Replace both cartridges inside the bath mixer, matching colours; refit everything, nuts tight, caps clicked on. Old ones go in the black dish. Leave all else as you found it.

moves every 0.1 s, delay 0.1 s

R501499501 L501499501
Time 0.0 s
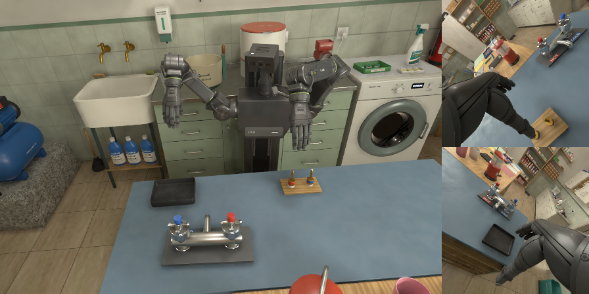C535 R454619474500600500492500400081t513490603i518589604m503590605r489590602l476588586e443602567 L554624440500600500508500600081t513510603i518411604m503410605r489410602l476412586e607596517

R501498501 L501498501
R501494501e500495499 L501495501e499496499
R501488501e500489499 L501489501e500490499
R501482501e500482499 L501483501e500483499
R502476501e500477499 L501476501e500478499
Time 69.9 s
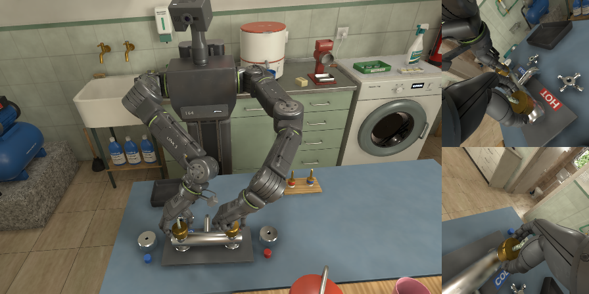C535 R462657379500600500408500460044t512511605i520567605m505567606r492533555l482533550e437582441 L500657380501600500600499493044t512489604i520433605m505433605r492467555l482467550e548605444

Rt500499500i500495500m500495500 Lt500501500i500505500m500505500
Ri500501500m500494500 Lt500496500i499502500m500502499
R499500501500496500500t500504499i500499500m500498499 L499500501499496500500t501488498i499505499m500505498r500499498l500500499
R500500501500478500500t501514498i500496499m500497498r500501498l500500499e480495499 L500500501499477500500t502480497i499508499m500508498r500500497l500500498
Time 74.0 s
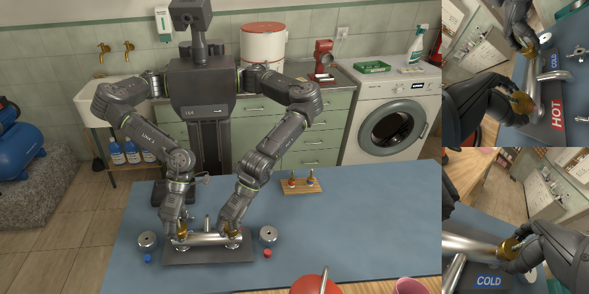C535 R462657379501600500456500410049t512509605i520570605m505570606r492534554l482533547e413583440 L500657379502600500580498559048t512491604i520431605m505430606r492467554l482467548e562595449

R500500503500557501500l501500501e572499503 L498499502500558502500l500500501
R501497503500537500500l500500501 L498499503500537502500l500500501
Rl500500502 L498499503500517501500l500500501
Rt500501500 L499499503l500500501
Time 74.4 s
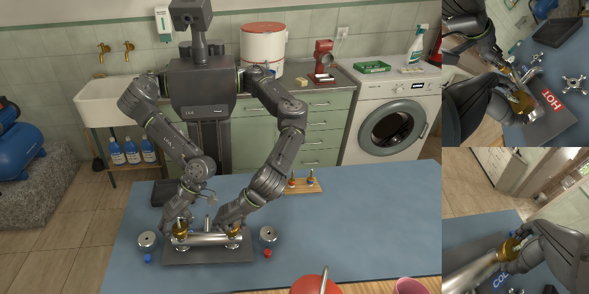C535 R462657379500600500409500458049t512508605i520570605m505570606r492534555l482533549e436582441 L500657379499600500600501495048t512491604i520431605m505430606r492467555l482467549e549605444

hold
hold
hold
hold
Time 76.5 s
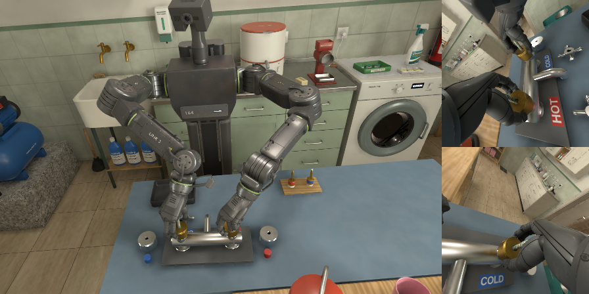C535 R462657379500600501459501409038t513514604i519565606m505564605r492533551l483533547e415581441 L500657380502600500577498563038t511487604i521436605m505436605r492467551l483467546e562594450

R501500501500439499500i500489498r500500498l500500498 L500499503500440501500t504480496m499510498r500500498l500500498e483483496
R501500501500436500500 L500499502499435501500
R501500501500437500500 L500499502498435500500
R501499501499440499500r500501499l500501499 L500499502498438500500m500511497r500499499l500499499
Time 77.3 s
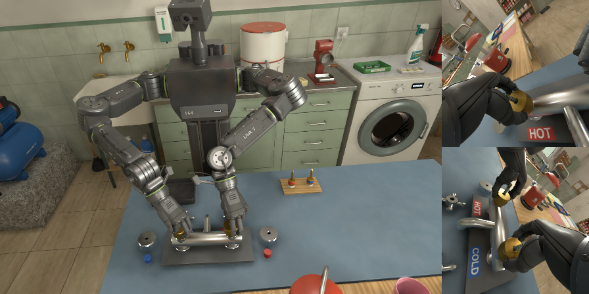C535 R462657379498600501588502452038t513513605i521564605m505563605r492534548l482534544e395601443 L500657380499600500444500583038t512486604i520436605m505436605r492466548l482466543e540585444

R502500503500443498500 L500499503500444499500e429496499
R502499503500464498500 L499498502499465499500
hold
Ri499490498r499501499 L500499502500496500500m500509498r499499499l500499499
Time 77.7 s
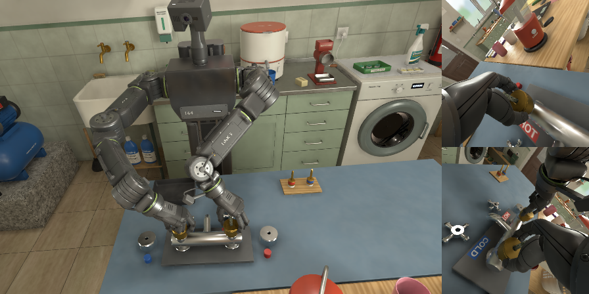C535 R462657379501600500600499508038t514513605i520564605m505563605r492535547l482535543e406607440 L500657380500600500407500538038t513487604i521436605m505437605r492465548l482465543e523583444

R501499502500499501500
hold
hold
hold
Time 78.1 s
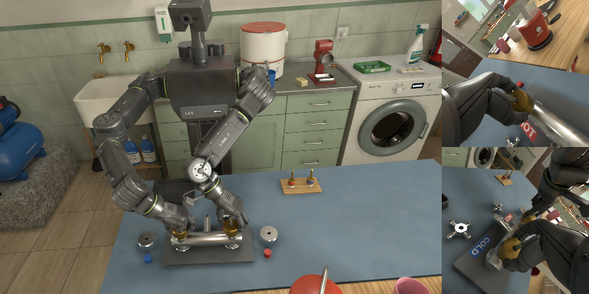C535 R462657379500600500599500510038t513513605i520564605m505563605r491536547l482535543e406607440 L500657380500600500407500536038t512486604i521436605m505436605r491464547l482465542e523583444

Rt499514497i499493499m500494498 L501498502t501486498i499508499m500507498
R501498502500503500500t500504500i500498500m500498500 L501498502500503500500t500496500i500502500m500502500
R500498502500522500500t500499500i500501500m500501500e480492504 L501498501500522500500t500501500i500499500m500499500
R499498502500544501500t500499500i500502500m500502500 L501498500500544500500t500501500i500499500m500499500e539489502
R498499502499560501500t500499500i500502500m500502500 L500498500500560500500t500501500i500498500m500498500e558496502
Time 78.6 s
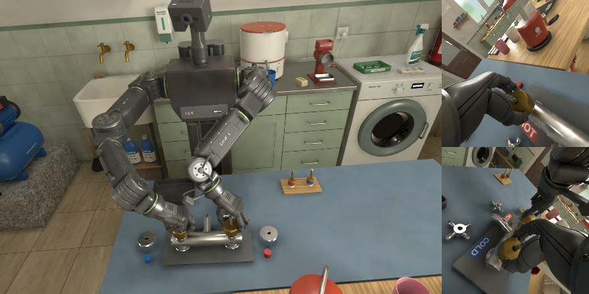C535 R463657379499600500600501499041t513511605i521565605m505564606r491536547l482535543e401604441 L500657380500600500412500547041t513488604i521434605m504435606r491464547l482465542e527580444

R500498503499565499500t501498500i500502500m500502500 L500498500500564500500t500501500i500497500m500498500
R501499502499563498500t500497500i500503500m500503500 L500499501500563500500t500503500i500496500m500496500e563512506
R501499502499559498500i500503500m500503500e506457503 L500499500500560500500i500498500
R500499502500558499500m500503500r500499502l500499502 L501499501500560501500r500500501l500500501
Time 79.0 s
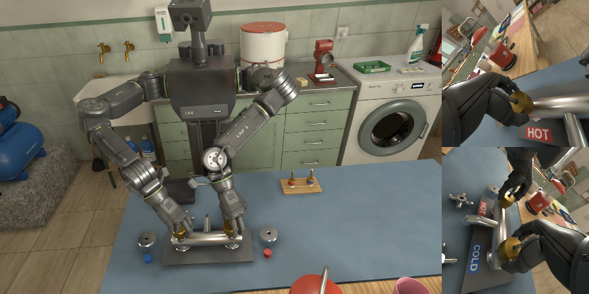C535 R462657379498600500579502439046t513509605i521568605m505567606r491536547l482535543e394593444 L500657380501600500456500590045t513490604i521431605m504432606r491464547l482465542e543580445

R500498502499561499500i499500500r500499503l500499503 L501499501500562501500i499500500r501503503l500502504
R500498501499564499500t500501500i499500500r500499506l501498503 L501500501500563501500m501500500r500502505l500501503
R500498500498563500500l501499504 L500499501499562501500t500499500r500501503l500501503
R500498500498561500500r500500502 L501499500499559501500r500500502e520531503
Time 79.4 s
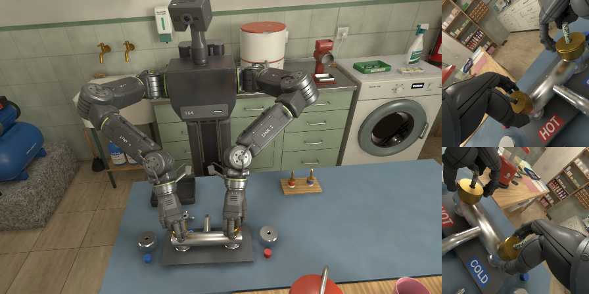C535 R462657379500600501514501401049t513508605i520570605m505570606r491534551l482533546e403583443 L499657380501600502533498594049t513492604i520431605m505431606r492467551l481466546e560586450

R500499500499560501500r500500502l500500503e548503489 L501499499499559501500r500500502l501502503
R500499501500562500500 L501499499499561501500
R500500502500564501500r500500502e561506493 L500499501500565502500r500500502l501501502
R499501504501567501500e575501498 L499499501500568502500r500500502
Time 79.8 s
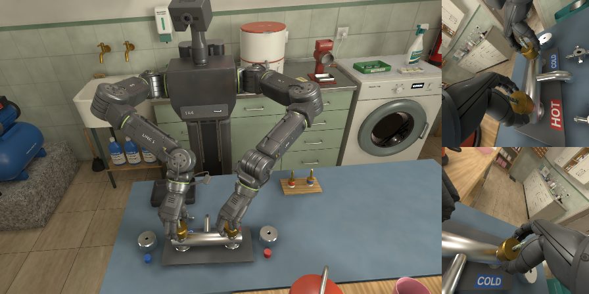C535 R462657379501600500448500415049t513509605i520570605m505570606r491534554l482533549e418584440 L500657379502600500585498552048t513491604i520431605m505431606r492467553l482468548e561600449

R500499504501557501500l501500501e573496504 L498499503500558502500l500500501
R501497503500537500500r500499501e552497505 L498500503500537502500
Rt499501500 Lr500500501
R500498503500506500500
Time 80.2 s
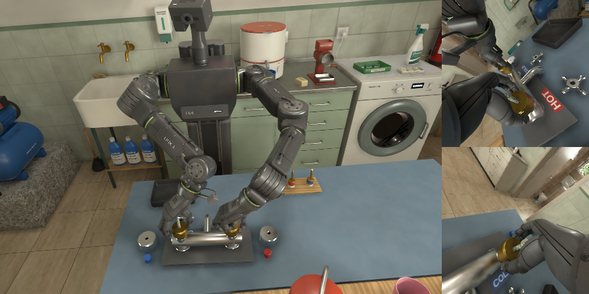C535 R462657379500600500409500458049t513509605i520570605m505570606r491534555l482533550e436582441 L500657379499600500600501495048t513491604i520431605m505431606r492467555l482468550e549606444

L499499502499501499500
hold
hold
Rt500503500i500497500m500497500 Lt500497500i500503500m500503500
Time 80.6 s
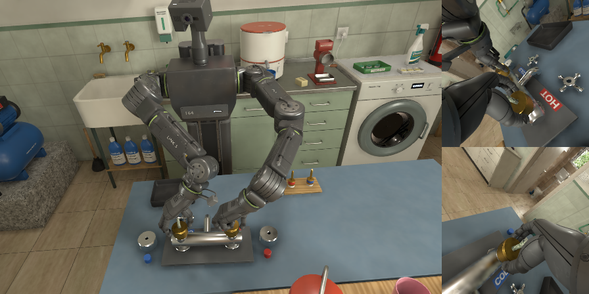C535 R462657379500600500408500461048t512509605i520570605m505570606r491534556l482533550e437582441 L500657380500600500600500493048t513491604i520431605m505431606r492467555l482468550e549606444

R500500501t500505500i500495500m500494500 L499500502t500495500i500505500m500506500
Ri500495500 Lt500495500i500505500
Rt500499500i500495500m500494500 Lt500499500i500505500m500506499
Rt501500500i500499500m500499500 Li500500501m500501499
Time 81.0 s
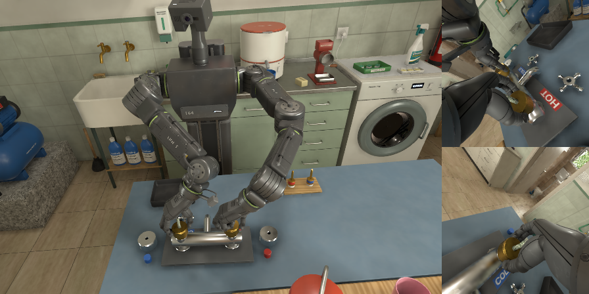C535 R462657379500600500408500461041t512512605i520566605m505565606r491534556l482533550e437583441 L500657380500600499600500493041t513488605i520435605m505435606r492467555l482468550e549606444

R499500502500496500500t501509499i500497500m500496499r500500499l500500499 L500500501500496500500t500492499i500503500m500504499r500499499l500499500
R499500501500477500500t501517497i499494499m500494498r500500497l500500498e480493499 L500500501500477500500t501483497i499506499m500507498r500500498l501499498
R499500501500456500500t502521496i499491498m500491497e459488499 L500499501500456500500t501478496i499509498m500509498r500500497e538485513
R500500501500441500500t501520496r500500497l501500498e439496498 L500499501500441500500t502480496i499509498l501500498
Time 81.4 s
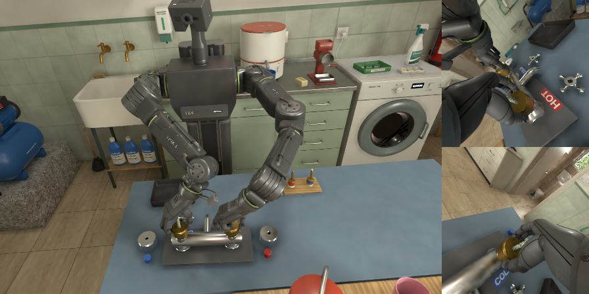C535 R462657379500600500414500449039t513513604i520565605m505564605r491534554l482533549e432580441 L500657379501600500600499506039t513487604i520435605m505436605r492466554l482467549e555604446

R500499501500436499500t501521496i499490499m500490498l501500498e430507499 L499499501499436500500t502480496i499511498m500511497r500500498l500500498
R500499500500437499500r500500498 L499499502499438501500r500500498l500500498
R500499500499440499500t500520496i499489498m500490497r500500498l500500498 L499499502499442502500i498511498r500500498l500500498
R501499500499441499500r500500498 L500499503500443502500e486463500
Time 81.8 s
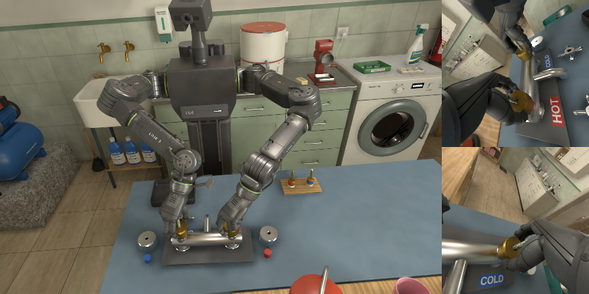C535 R462657379499600501459501409038t513514604i520565605m505564605r492533552l483533547e415581441 L500657379502600500577498563038t512487604i521436605m506436605r492467551l482467546e562594449

R501500501500438499500 L500499502500440502500r500500498l500499498e482482496
R501500502501436499500r500501498l500501498 L500499502499435501500
R501499502500437499500 L500499501498435500500
R501499501499440499500 L500498501498438500500t505481496r500499499l500499499
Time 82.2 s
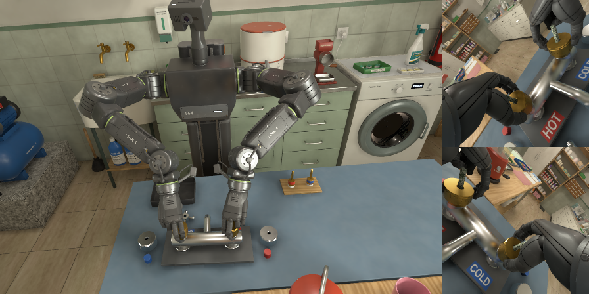C535 R462657379499600501528502404038t512514604i520565605m505564605r492534549l482533545e400583443 L500657380500600501521499598038t511486604i521436605m505436605r492467549l482466544e558584449

R501499500499440499500 L500499502499439500500e453499487
R501499500499438499500t503520496r500501499l500501499 L500499502500437500500
R501499501500434499500 L500499502500433499500e435503489
R500500502500431499500 L500500503501431499500t504480496r500499499e424501494
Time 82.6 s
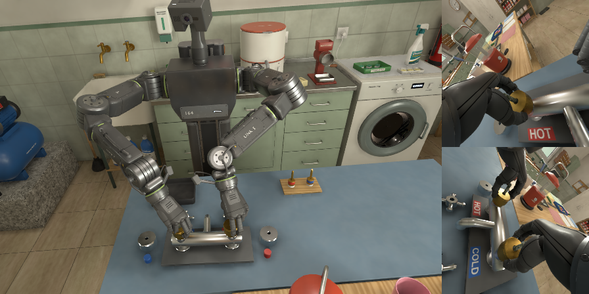C535 R462657379498600501587502452038t512513604i520564605m505564605r492535548l482535543e395599443 L500657380499600500444500583038t512487604i521436605m505436605r492466548l482465543e540584444

R501497503500443498500 L499497503500443499500e429496500
R502494503500464498500r500501499 L499493502500465499500
R502493502500484499500 L499492502
L500493502500495500500t501479496m500509498r499499499
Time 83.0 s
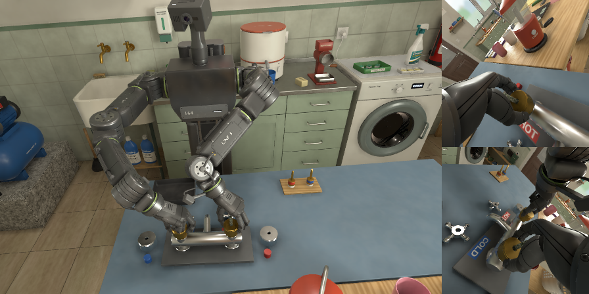C535 R462657379500600500600500506038t512513605i520564605m505564605r492535547l482535543e405605440 L500657380500600500408500540038t514487604i520436605m505437605r492465547l482465543e524582444

hold
R500498502
hold
L500499502
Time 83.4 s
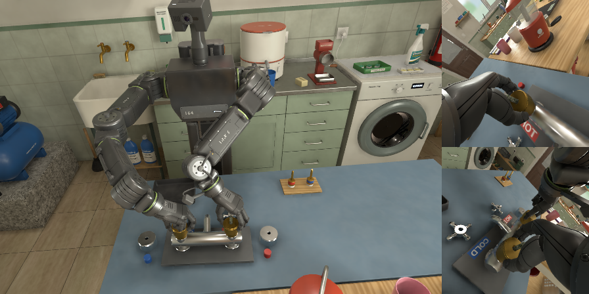C535 R462656379500600500599500511038t512513605i520564605m505564605r492536547l482535543e406605439 L500655380500600500407500536038t514487604i520436605m505437605r491464547l482465543e522582444

hold
hold
R501498502
L501498502
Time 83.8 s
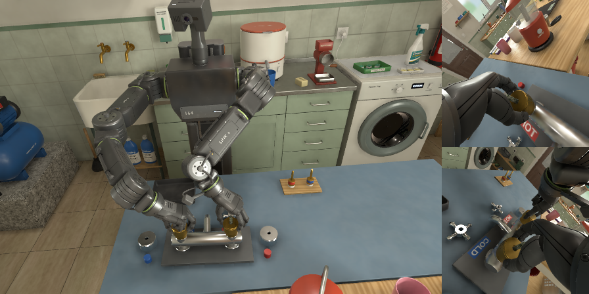C535 R462655379500600500599500510038t512513605i520564605m505564605r492536547l482535543e406605439 L500655380500600500407500536038t514487604i520436605m505437605r491464547l482465543e522582444

hold
hold
hold
R501498502 L501499502500502500500
R501493502500503500500t501519496i499491499m500491498 L501494502500508500500t500481496i499509499m500509498
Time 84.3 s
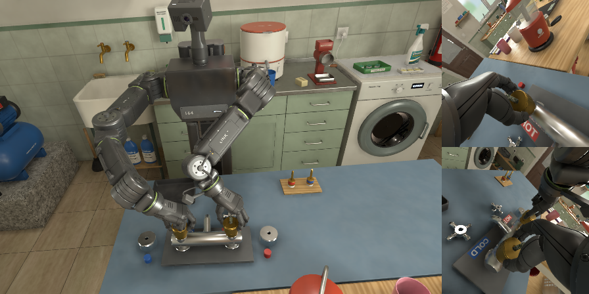C535 R463655379500600500599500510038t512513605i520564605m505564605r492536547l482535543e406605439 L500655380500600500407500536038t514487604i520436605m505437605r491464547l482465543e522582444

R501485502500507500500t501518496m500492498 L501486502500517500500t500482497m500508498
R500472502500512500500t501517497i500492499 L501472501500527500500t500483497i499508499
R500460502499516500500t501516497m500493499e485477503 L501461502500534500500t500484497m500508498
R500454502499517500500e485472505 L501455502500539500500
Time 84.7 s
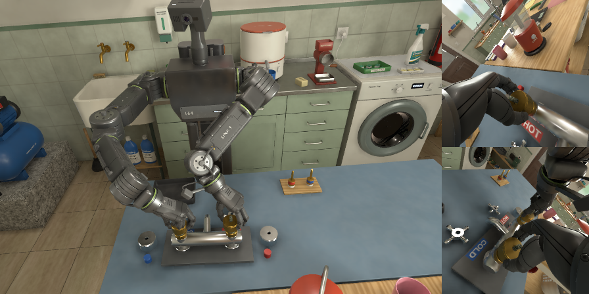C535 R463650379500600501600500502038t512513604i520564605m505564605r492536547l482535543e402600440 L500650380500600500416500554038t513487604i521436605m505436605r491464547l482465543e529574446

R500455503500518500500t501515497e486471506 L502457504500540500500t501485497e545478513
R494468508500518500500 L508468510500541500500m500507498e555488514
R487484515500518500500 L516482516500541500500
R479505523500518500500i499493499 L524503525500541500500t501485498e568506517
